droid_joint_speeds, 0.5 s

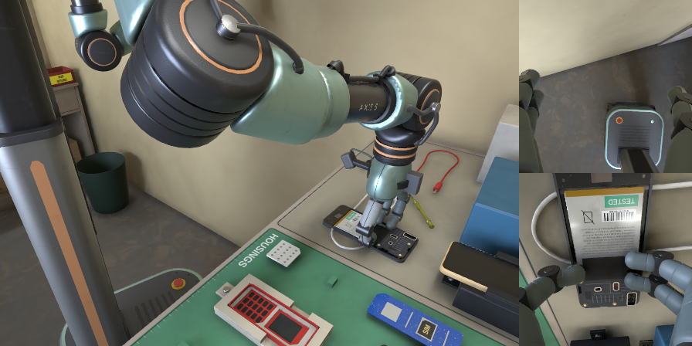R joints -18 47 99 45 -78 -8, 343 -462 10, 2 -1 -100, 96 27 1, 36, tips 0 -28 129, 12 26 130, -12 26 131. L joints -4 2 129 1 -103 91, 440 241 161, 37 0 -93, 0 -100 0, 126, tips 0 75 145, 12 -74 147, -12 -74 147. Torso joints 794. Base. Camera -73 -733 398, 47 72 -51, 84 -54 0

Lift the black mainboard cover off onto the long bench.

[-0.02, 0.05, 0.05, 0.04, -0.01, 0.04, 0.83, 0.000, 0.000, 0.000, 0.000, 0.000, 0.000, 0.000, 0.000, 0.000, 0.00, 0.00, 0.00, 0.00, 0.00, 0.00, 0.00, 0.000, 0.000, 0.000, 0.000, 0.000, 0.000, 0.000, 0.000, 0.000, 0.000, 0.000, 0.000, 0.000]
